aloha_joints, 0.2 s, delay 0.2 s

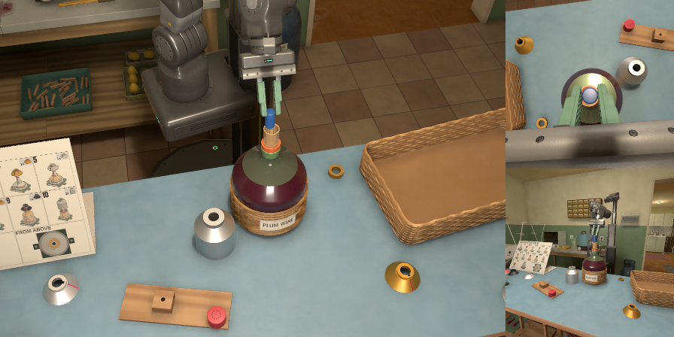R joints -112 9 92 -23 53 -135, 3 484 360, 13 53 -84, 97 -22 1, 19. Torso joints 419. Base. Camera 375 1258 1230, -25 -57 -78, -92 39 1
[-1.958, 0.165, 1.600, -0.404, 0.934, -2.360, 0.17, 0.419, 0.000, 0.000, 0.000]

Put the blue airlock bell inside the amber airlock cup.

[-1.961, 0.187, 1.646, -0.431, 0.862, -2.316, 0.00, 0.419, 0.000, 0.000, 0.000]
